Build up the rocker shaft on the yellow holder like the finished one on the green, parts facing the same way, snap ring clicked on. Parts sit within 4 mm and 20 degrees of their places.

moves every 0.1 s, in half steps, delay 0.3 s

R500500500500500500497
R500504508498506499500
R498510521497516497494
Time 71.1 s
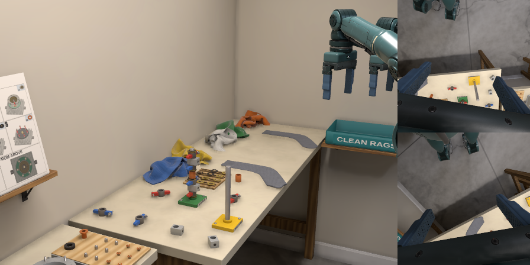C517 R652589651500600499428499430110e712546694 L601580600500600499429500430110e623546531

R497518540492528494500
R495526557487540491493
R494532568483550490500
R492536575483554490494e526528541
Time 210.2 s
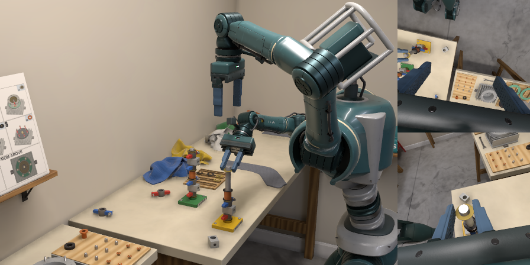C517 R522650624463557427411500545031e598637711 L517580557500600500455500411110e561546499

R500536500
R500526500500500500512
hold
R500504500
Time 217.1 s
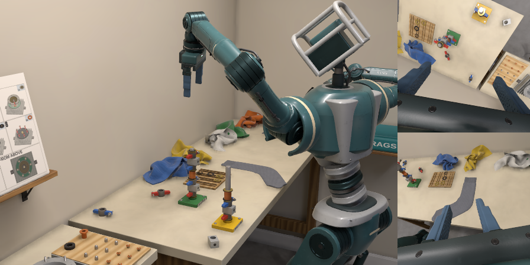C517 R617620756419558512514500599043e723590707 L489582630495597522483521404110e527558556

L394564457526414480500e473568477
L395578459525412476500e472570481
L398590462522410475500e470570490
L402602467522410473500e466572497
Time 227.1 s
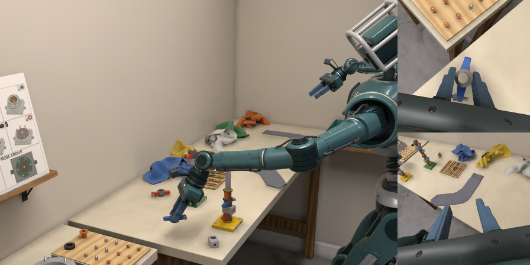C517 R625620778421558480476500597043e742590773 L480677600451587488475500597029e573616574

L558406550500452500500
L563414553500452500500
L570424557501452498500
L580440565501454498500e475476542
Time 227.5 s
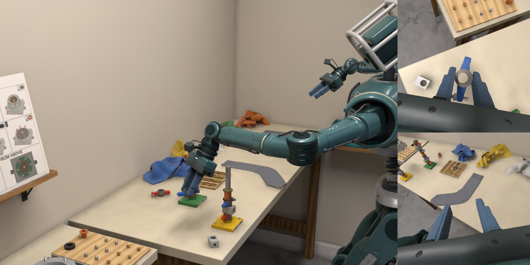C517 R625620778421558480476500597043e742590773 L491658610458586472445500583029e570611577

L587454565499458498500e478472539
Re500500500 L590472547499464498500e488470522
L583488522499472498500e501468502
L564500499499484498500e508470485
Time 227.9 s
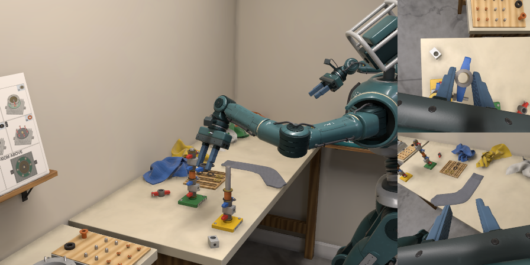C517 R625620778421558480476500597043e742590773 L506643623469587460420499560029e565606585

L542506486e512478478
L520506488501498498500e510488483
L507504496
hold
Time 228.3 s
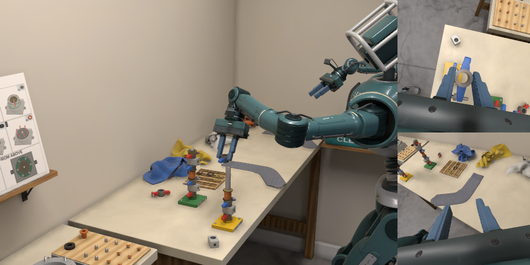C517 R625620778421558480476500597043e742590773 L521641626476586455411500546029e566601583

L500500500
hold
L496502493
L495506489e506496490
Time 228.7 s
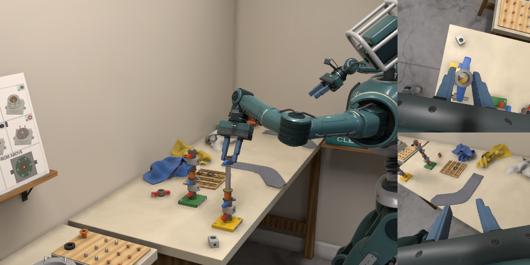C517 R625620778421558480476500597043e742590773 L523641625477587456411500546029e567600582

L495512491e504494493
L499512496e503490497
L500512500
L501508502
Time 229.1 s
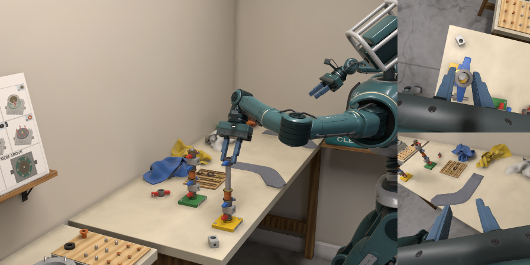C517 R625620778421557480476500597043e742589773 L522642624477587456411500546029e568599581

hold
hold
hold
L500514500
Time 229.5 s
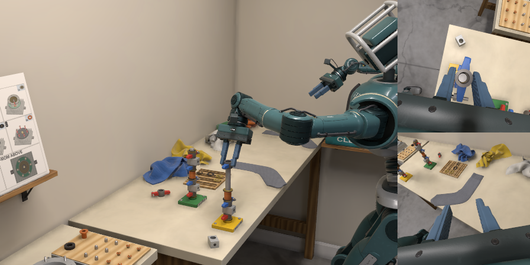C517 R625620778421558480476500597043e742591773 L522645623477587456411500546029e568599581

L500530500
L500548500
L501560502
L500562500
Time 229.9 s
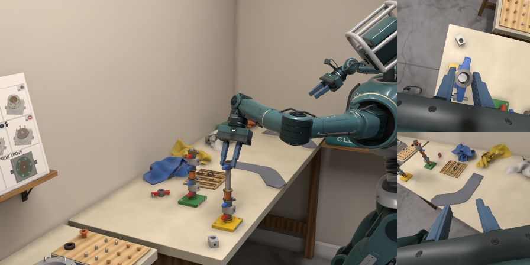C517 R625620778421558480476500597043e742591773 L522647623477587456411500546029e568600581

L500556500
L500540500
L501528502500500500512
hold
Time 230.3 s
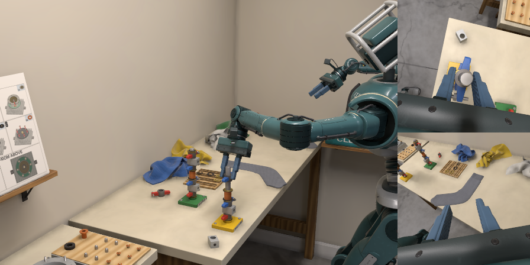C517 R625620778421558480476500597043e742591774 L522659623477587456411500546029e567605581

L500504500
hold
hold
hold
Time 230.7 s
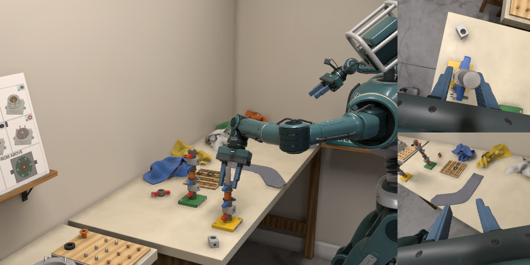C517 R625620778421558480476500597043e742591774 L522664624477587456411500546041e567606581

L505484509
L509464518
L516442529
L517430532500504500500e494464514
L509424516500520500500e503460497
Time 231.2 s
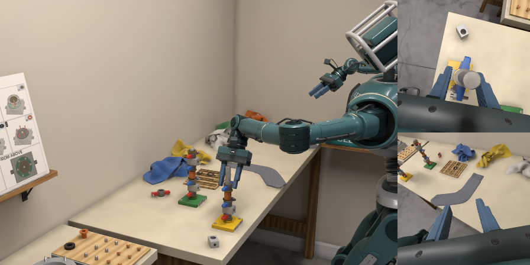C517 R625620778421558480476500597043e741591773 L522662625477587456411500546041e567605582

L498428494500536500500
L491442474500548500500
L484454465498554501500
L481466464498556501500
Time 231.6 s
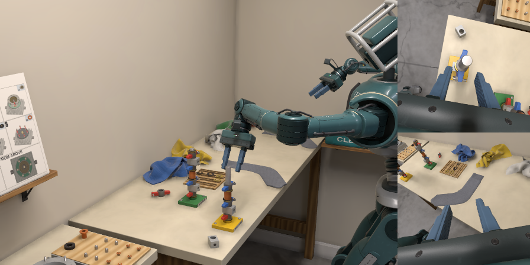C517 R625620779421557480476500597043e742589773 L525647629473587458416500554041e568598581

L483474468500558500500
L486486471500556500500
L486492473500556500500
L487498475500558500500
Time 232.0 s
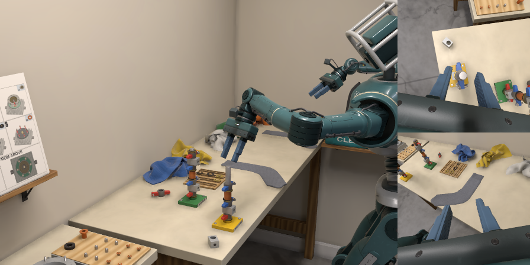C517 R625620778421558480476500597043e742590773 L522638622459587472443500582041e577598569

L489502476499556502500
L489502476499556502500
L489500476500558500500
L487500477500558500500
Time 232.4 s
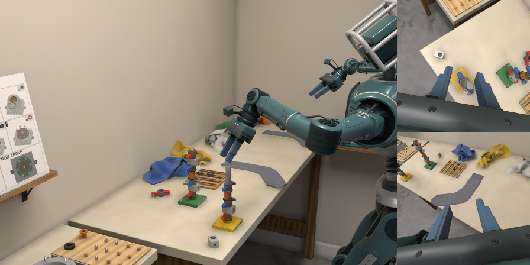C517 R625620778421557480476500597043e742590773 L519637617451587491481500598041e587601558

L489502476500556500500
L489502476498556501500
L491502476498558501500
L491502476500558500500
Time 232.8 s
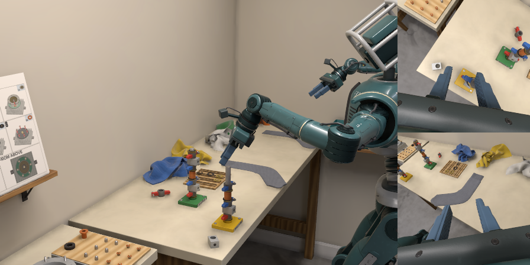C517 R625620778421557480476500597043e742590773 L516637612451587511522500598041e596603552

L491504476500558500500
L489510476499558502500
L489522476499556502500
L488548472498556501500
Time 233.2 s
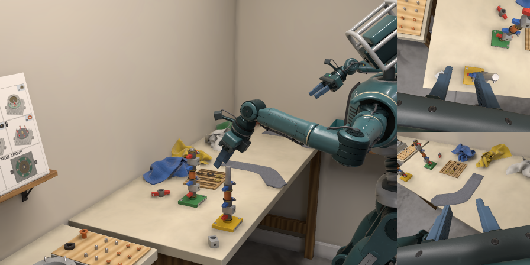C517 R625620778421557480476500597043e742590773 L514637606460587530560499580041e599604551

L489576470498552501500
L491598474500538500500
L492612477500526500500
L490616480500520500500
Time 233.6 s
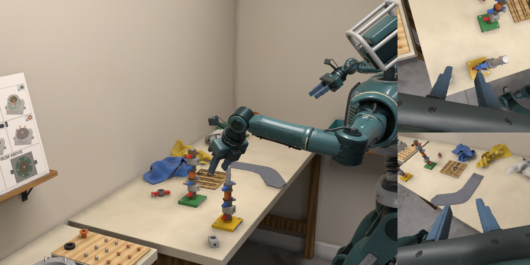C517 R625620778421557480476500597043e742590773 L512645601475587543587500550041e596604552

L491614482499518502500
Re500502500 L493608483499516502500e467510524
L494594485500512500500
L492568488500508500500
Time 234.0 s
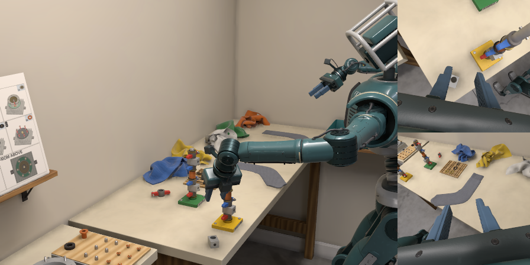C517 R625620778421558480476500597043e742590773 L510668596484586548595499532041e590606556

L498548492498506501500
L499520496
hold
L500500500
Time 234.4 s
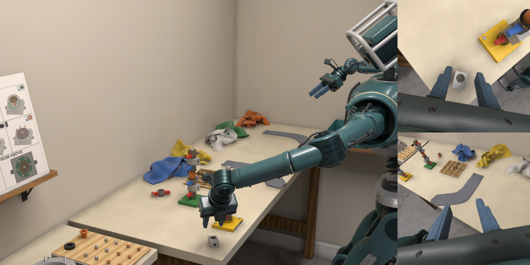C517 R625620778421558480476500597043e742590773 L509686593488587549597499524041e584609561

L500500500
L500502500
L502512501
L502526501
L501534502
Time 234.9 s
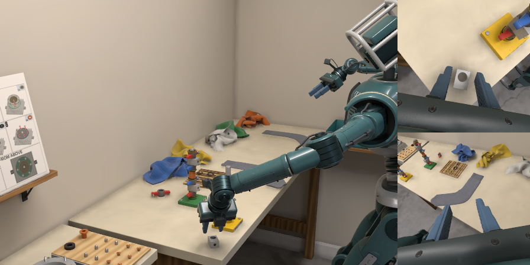C517 R625620778421558480476500597043e742590774 L509688593488587548597500524041e584609561

L498534501
L500530500
L500524500
hold
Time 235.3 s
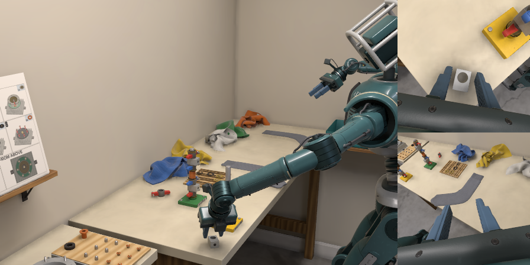C517 R625620778421558480476500597043e742590774 L509694593488587548597500523041e582611563

L500504500
hold
L502500499500500500482
hold
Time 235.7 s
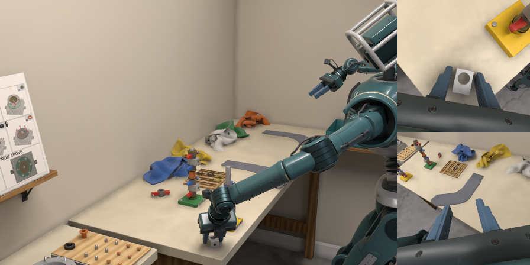C517 R625620778421558480476500597043e742590774 L509697593488587548597500524041e582613564

hold
hold
hold
hold
L500492500
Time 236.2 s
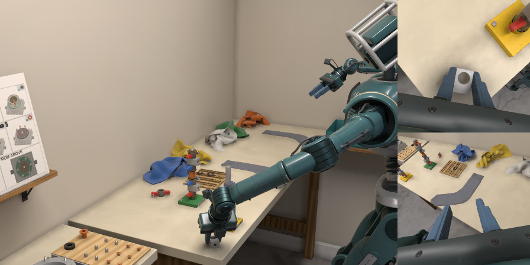C517 R625620778421558480476500597043e742590774 L510697593488587548597500524027e582613563

L500480500
L500464500
L500452500
L499452498
L500462500
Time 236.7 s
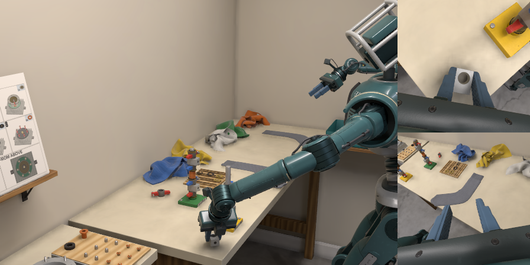C517 R625620778421558480476500597043e742590774 L510693593488587548597500524027e583611562

L500478500
L500492500
hold
hold
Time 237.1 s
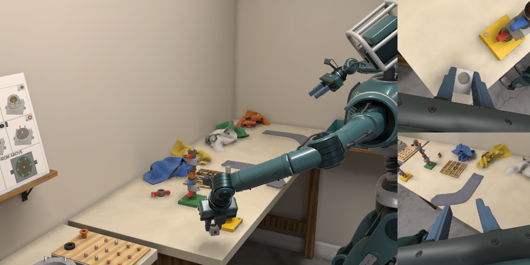C517 R625620778421558480476500597043e742590774 L510685593488587548597500524027e585609560

L502482506500492500500
L504460513500482500500
L508434521500472500500
L512416528502464499500
L511402532502458499500
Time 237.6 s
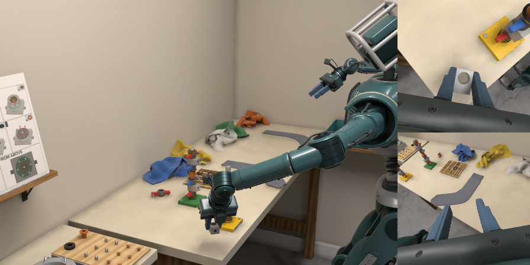C517 R625620778421558480476500597043e742590773 L510682594486587548596500527027e588608558

L512396536500454500500
L515394537499452498500
L516398541501452498500
L521410552502448499500
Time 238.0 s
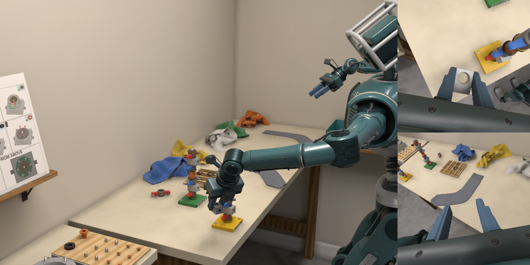C517 R625620778421558480476500597043e742590774 L512664600473587543585500552027e597605552

L525426566502446499500
L527456575502456499500
L528482577501470498500
L521500561501484498500
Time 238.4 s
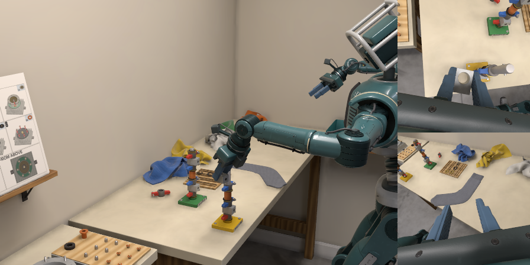C517 R625620778421558480476500597043e742590774 L516644610460586530561501579027e598604551

L515506539
L507506519
L504502505500500500500
L500500500
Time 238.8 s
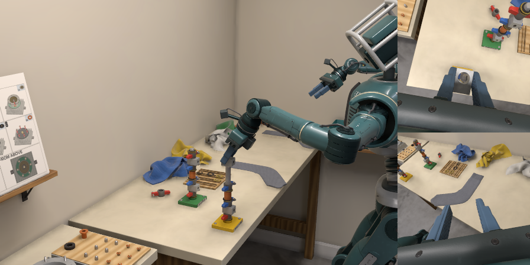C517 R625620779421558480476500597043e742590774 L520640624455587523545500589027e592603555

L500500500
hold
L500502500
L500504500
L500508500
